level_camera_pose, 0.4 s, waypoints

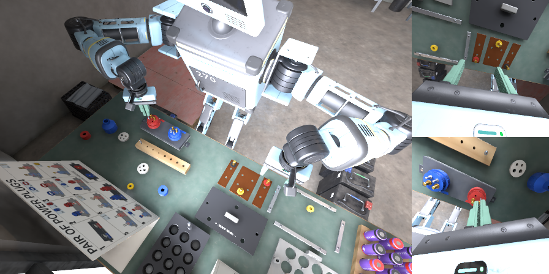R -226 636 516, 0 100 0, -99 0 -10, 3. L 236 580 219, -1 100 1, -86 -1 51, 68. Base. Camera 754, 3 85 53, 100 -3 0
R443659379500600500401500490003 L559645305499600501414499551068 B500500500

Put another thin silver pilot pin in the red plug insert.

R443660379500600500401500490000
